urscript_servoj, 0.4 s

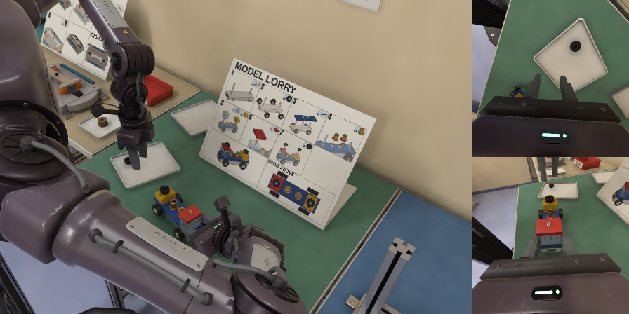R joints 68 52 -116 100 -16 35 35, 350 -46 51, -22 87 -45, 97 24 0, 39. L joints 97 52 -125 133 -65 -16 -53, 300 191 80, 0 0 -100, 64 77 0, 39. Torso joints 828. Base. Camera 125 -615 807, 37 65 -67, 88 -47 4
servoj([1.1944, 0.9100, -2.0189, 1.7491, -0.2852, 0.6110, 0.6069]) # right
rq_move(164) # right
servoj([1.6999, 0.9052, -2.1763, 2.3228, -1.1350, -0.2748, -0.9322]) # left
rq_move(165) # left
set_torso([0.828])
set_base([0.000, 0.000, 0.0000])

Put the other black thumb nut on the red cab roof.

servoj([1.1945, 0.9086, -2.0188, 1.7485, -0.2855, 0.6121, 0.6069]) # right
rq_move(186) # right
servoj([1.6552, 1.0850, -2.1719, 2.3260, -1.1412, -0.3198, -0.3975]) # left
